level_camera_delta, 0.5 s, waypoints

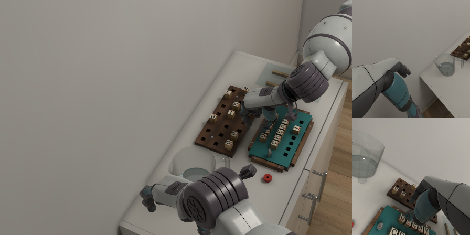R 134 1165 965, -5 100 3, -87 -6 49, 11, tips 21 36 153, 23 80 155, 9 54 91. L -76 935 527, -1 100 -1, 76 0 -65, 119, tips 22 14 152, 30 -130 154, 6 -130 154. Camera 1242, -7 75 65, 100 9 0

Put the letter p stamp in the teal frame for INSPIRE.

R435523498500499502501t500500500i500499500m500500501 L500500500500500500500
